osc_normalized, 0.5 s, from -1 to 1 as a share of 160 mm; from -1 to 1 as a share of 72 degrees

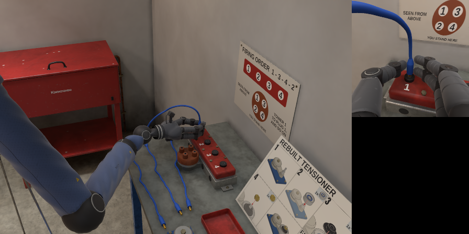R 888 -96 980, 99 5 -13, 6 -100 2, 15, tips 0 -19 177, 15 17 178, -15 18 178. Base. Camera 231 -1244 1865, 36 76 -54, 90 -43 1

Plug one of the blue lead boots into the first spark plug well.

[0.006, -0.004, 0.007, 0.011, 0.025, -0.001, 1.00, 0.000, 0.069, -0.032, 0.000, -0.049, -0.020, 0.000, -0.043, -0.017, 0.000, 0.000, 0.000]
